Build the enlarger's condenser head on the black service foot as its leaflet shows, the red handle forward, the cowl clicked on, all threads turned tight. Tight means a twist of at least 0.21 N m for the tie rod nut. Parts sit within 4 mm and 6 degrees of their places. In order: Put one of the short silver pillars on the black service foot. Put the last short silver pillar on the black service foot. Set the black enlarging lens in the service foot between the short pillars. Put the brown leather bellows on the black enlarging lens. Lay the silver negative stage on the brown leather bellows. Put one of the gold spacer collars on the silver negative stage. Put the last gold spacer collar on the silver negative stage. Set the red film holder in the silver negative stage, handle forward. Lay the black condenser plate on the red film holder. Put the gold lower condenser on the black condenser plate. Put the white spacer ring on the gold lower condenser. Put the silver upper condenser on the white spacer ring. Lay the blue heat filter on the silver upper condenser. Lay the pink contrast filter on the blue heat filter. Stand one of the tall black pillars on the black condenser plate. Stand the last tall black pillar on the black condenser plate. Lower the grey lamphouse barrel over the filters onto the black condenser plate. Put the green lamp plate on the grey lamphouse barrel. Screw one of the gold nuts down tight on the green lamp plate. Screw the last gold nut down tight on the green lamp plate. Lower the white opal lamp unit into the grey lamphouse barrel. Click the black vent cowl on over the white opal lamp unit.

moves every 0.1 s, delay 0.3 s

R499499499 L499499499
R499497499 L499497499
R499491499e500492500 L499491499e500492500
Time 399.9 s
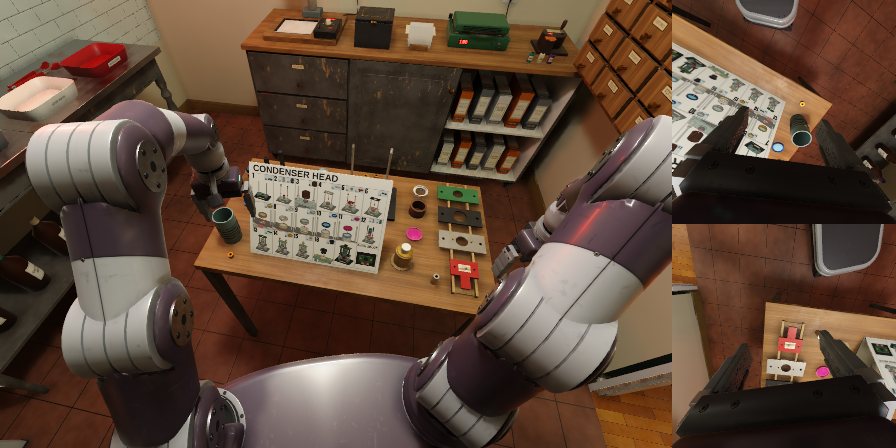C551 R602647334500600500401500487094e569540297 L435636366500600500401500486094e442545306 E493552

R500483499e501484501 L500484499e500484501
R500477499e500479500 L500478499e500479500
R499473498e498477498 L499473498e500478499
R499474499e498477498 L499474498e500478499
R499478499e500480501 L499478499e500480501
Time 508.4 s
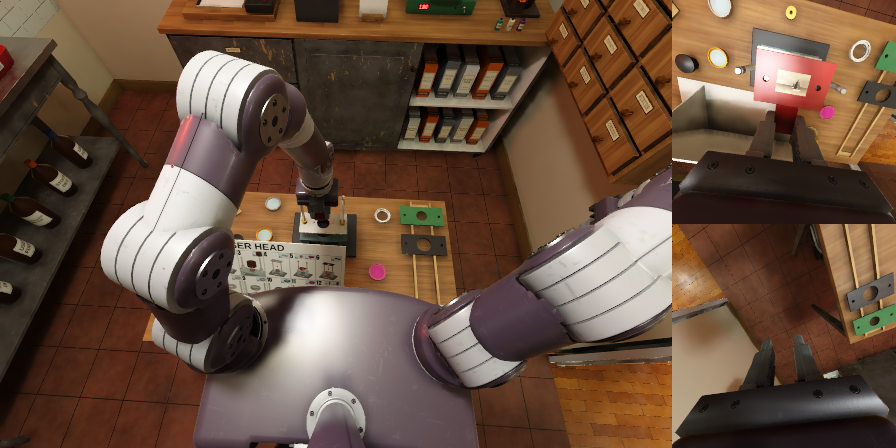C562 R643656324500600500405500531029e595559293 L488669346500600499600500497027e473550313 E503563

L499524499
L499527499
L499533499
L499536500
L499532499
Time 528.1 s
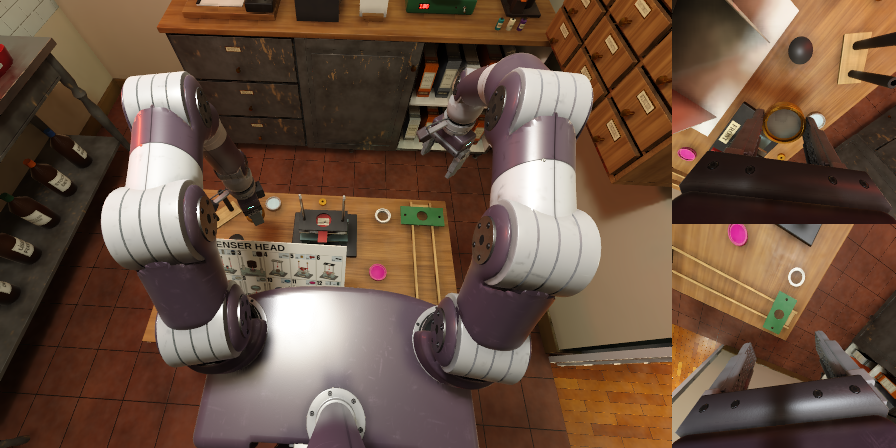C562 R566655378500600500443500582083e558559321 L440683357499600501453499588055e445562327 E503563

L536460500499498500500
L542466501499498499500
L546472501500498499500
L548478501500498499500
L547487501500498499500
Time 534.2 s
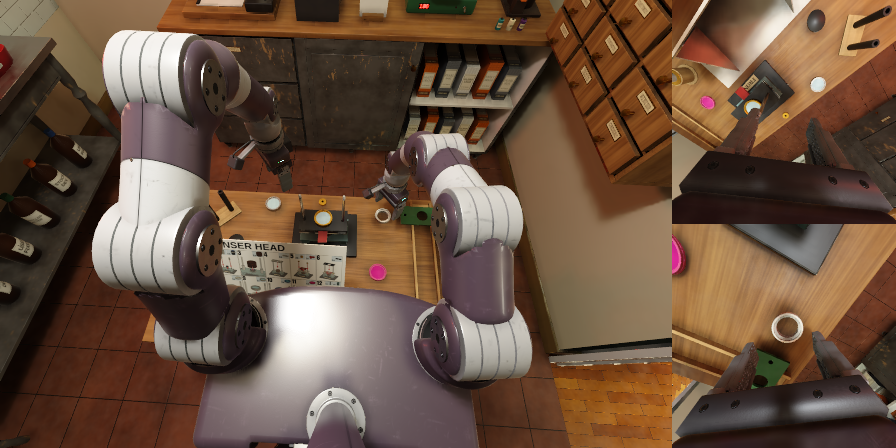C562 R540716376501600499443501582076e543603336 L457654366501600500443500582067e454547317 E503563

L451501510
L453501509
L455501509
L463501507
L474500505
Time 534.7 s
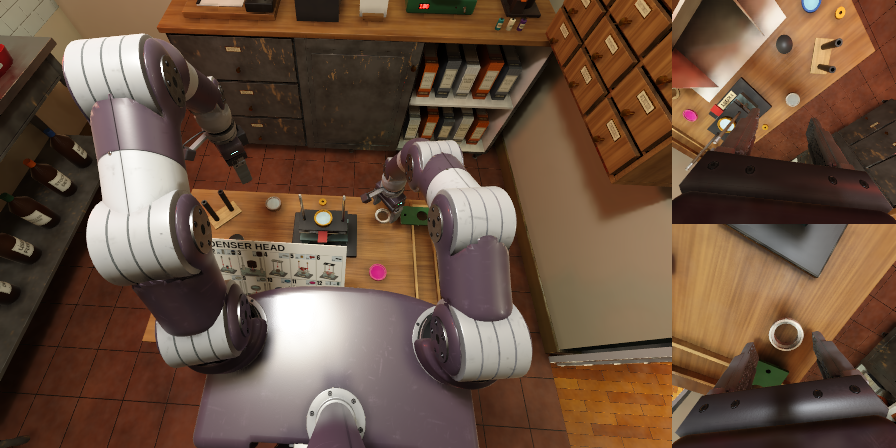C562 R540719376500600500443500582076e543604336 L430655372501600500443501582067e440552321 E503563

L487499502
hold
hold
L501499499
hold
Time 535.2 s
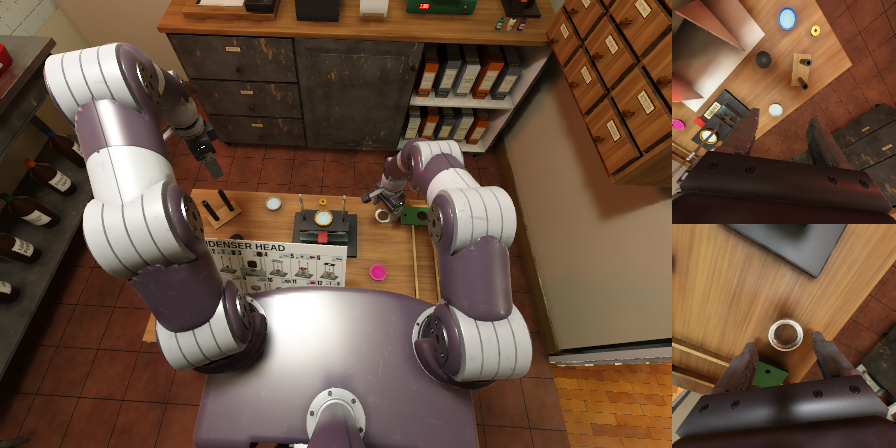C562 R540719376500600500443500582076e544604336 L416655375500600500443500582067e434555323 E503563

hold
hold
L502499498
hold
hold
hold
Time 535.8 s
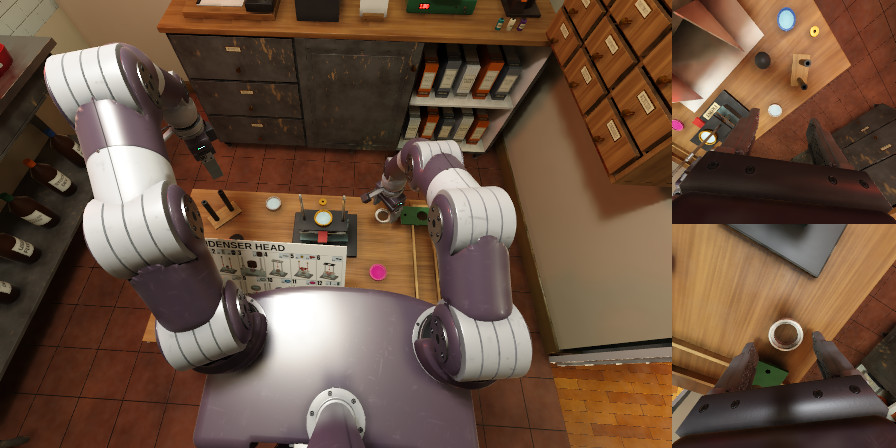C562 R540719376500600500443500582076e543604336 L416655375500600500442500582067e434555323 E503563

R500509500 L500499499
R500519502501500501500
R500523501
R500520500
R501511499
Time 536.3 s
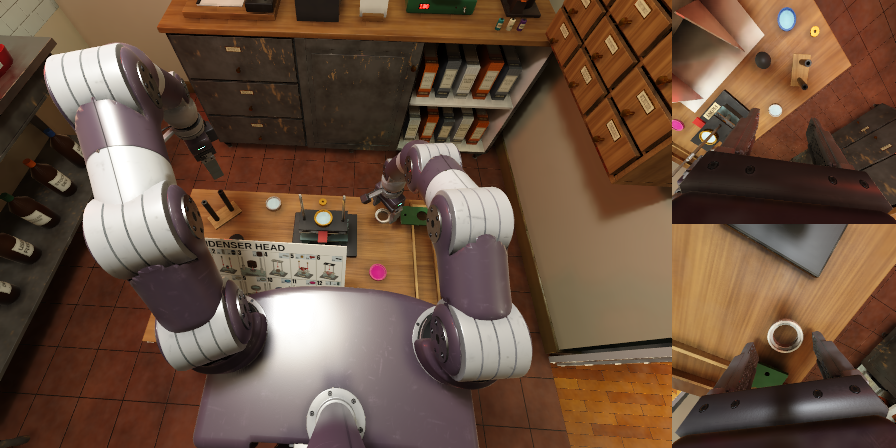C562 R540722377500600500443500582076e543606336 L416655375500600500442500582067e435555323 E503563

hold
hold
R500499499
R500499499500500500460
R500499499500500500460
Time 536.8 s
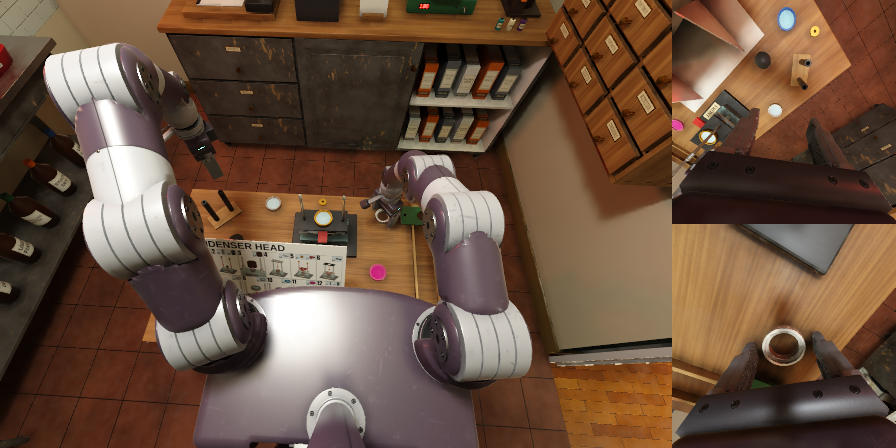C562 R540729377500600500443499582076e544614336 L416655375500600500442500582067e434555323 E503563

R501499499500500500460
R501499499500500500490
R500497499500500500490
R500487499500500500490
R500474499
R500461499
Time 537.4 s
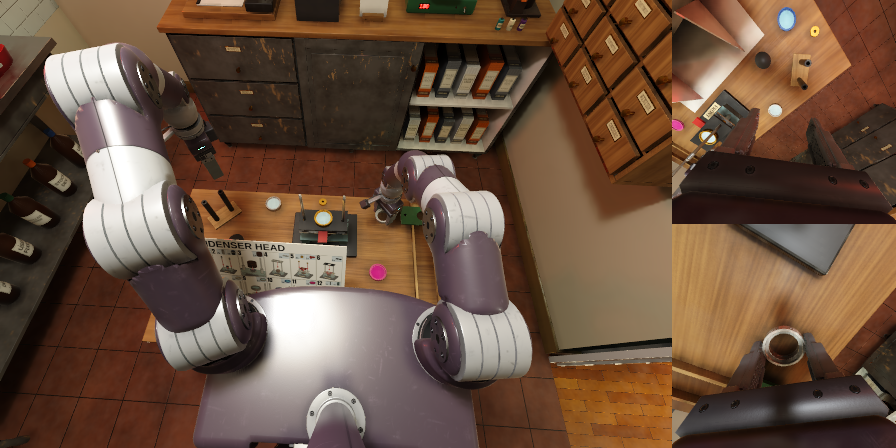C562 R540728377500600500443500582055e544614336 L416655375500600500442500582067e434555323 E503563

R499453499
R496449500
R492449502
R487449503
R482451505
